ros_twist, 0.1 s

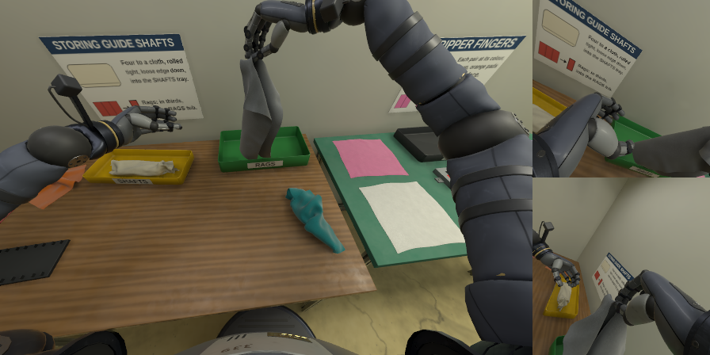R 617 29 1248, 18 54 -82, 34 75 57, 0, tips 16 45 121, 19 57 125, 4 56 124, -13 52 122, -28 54 110. L 562 249 1114, 48 -80 -36, -86 -51 0, 49, tips 15 -15 125, 21 -79 126, 4 -79 126, -13 -79 122, -28 -82 110. Base. Head 0 48. Camera 129 0 1366, 67 0 -74, 0 -100 0

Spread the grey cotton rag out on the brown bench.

right_twist: {linear: {x: 0.000, y: 0.000, z: 0.000}, angular: {x: 0.00, y: 0.00, z: 0.00}}
right_gripper: {position: 0.000}
right_thumb: {thumb_x: 0.000, thumb_y: 0.000, thumb_z: 0.000}
right_index: {index_x: 0.000, index_y: 0.000, index_z: 0.000}
right_middle: {middle_x: 0.000, middle_y: 0.000, middle_z: 0.000}
right_ring: {ring_x: 0.000, ring_y: 0.000, ring_z: 0.000}
right_little: {little_x: 0.000, little_y: 0.000, little_z: 0.000}
left_twist: {linear: {x: -0.004, y: 0.000, z: 0.005}, angular: {x: 0.00, y: 0.00, z: 0.00}}
left_gripper: {position: 0.049}
left_thumb: {thumb_x: 0.000, thumb_y: 0.000, thumb_z: 0.000}
left_index: {index_x: 0.000, index_y: 0.000, index_z: 0.000}
left_middle: {middle_x: 0.000, middle_y: 0.000, middle_z: 0.000}
left_ring: {ring_x: 0.000, ring_y: 0.000, ring_z: 0.000}
left_little: {little_x: 0.000, little_y: 0.000, little_z: 0.000}
cmd_vel: {linear: {x: 0.000, y: 0.000}, angular: {z: 0.00}}
head: {pan: 0.00, tilt: 0.00}
